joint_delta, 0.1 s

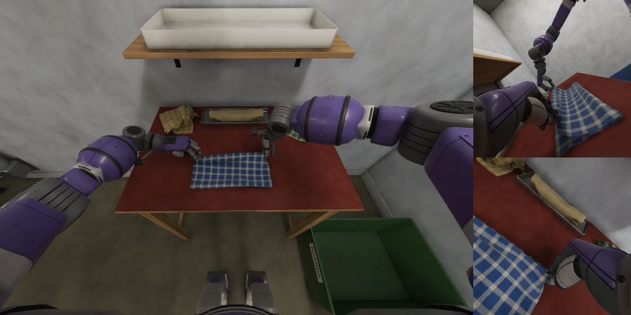R joints 86 34 -102 90 57 -62 62, 484 -121 55, -30 -6 -95, 95 6 -30, 0, tips 14 42 124, 21 50 126, 3 48 126, -13 47 121. L joints 49 37 -46 56 126 -74 -102, 464 160 53, 3 -52 -85, -5 85 -52, 0, tips 14 -49 123, 26 -47 124, 4 -51 127, -13 -47 122. Torso joints 523. Base. Head 0 54. Camera 96 0 569, 58 0 -81, 0 -100 0

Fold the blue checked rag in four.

R475479507432520536464500t503521491i498485494m501492496r500500500 L523455498398489472452500t504481492i494511495m501511494r500499500 B500500500 E500500
